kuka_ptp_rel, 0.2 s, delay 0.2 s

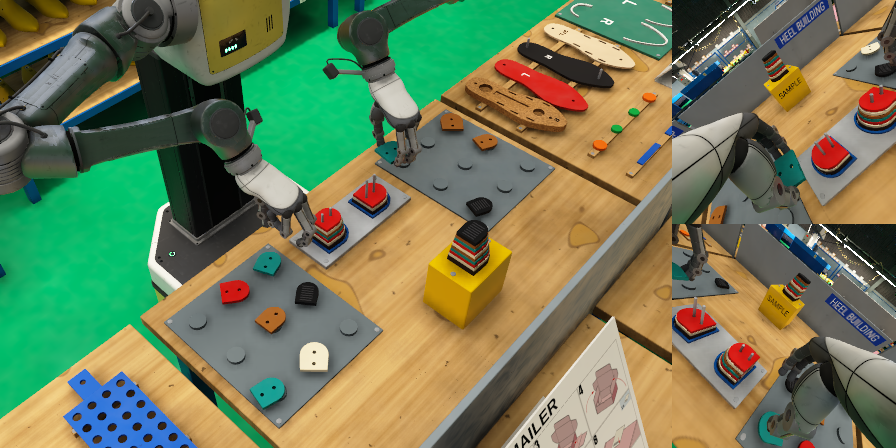R joints 47 85 -53 144 49 -67 68, 521 -278 892, -1 0 -100, 98 20 -1, 60, tips 12 13 134, 26 88 136, 7 89 135, -11 43 71. L joints 88 44 -87 135 49 -86 107, 529 4 900, 0 0 -100, -99 13 0, 46, tips 13 -19 134, 25 -81 135, 7 -82 135, -11 -47 60. Torso joints 605. Base. Camera 1171 -839 1837, -46 49 -74, 73 68 0

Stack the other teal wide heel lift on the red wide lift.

R: PTP_REL {A1 -1.71, A2 1.38, A3 -0.90, A4 -1.38, A5 0.73, A6 5.25, A7 -5.41}
L: PTP_REL {A1 0.64, A2 -1.50, A3 0.32, A4 -1.76, A5 1.09, A6 -0.17, A7 0.72}
L: GRIP(30.8)
